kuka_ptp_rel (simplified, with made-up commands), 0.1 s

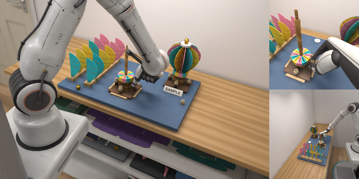R joints 42 25 121 65 47 -102, 545 -187 939, 7 45 -89, 99 -16 0, 5, tips 22 47 176, 22 82 178, 9 64 89, -14 60 80, -31 59 72. Torso joints 589. Base. Camera -405 -441 1613, 78 21 -59, 30 -95 5

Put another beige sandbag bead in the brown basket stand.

PTP_REL {A1 0.00, A2 0.26, A3 -0.01, A4 0.31, A5 -0.06, A6 -0.36}
GRIP(0.0)
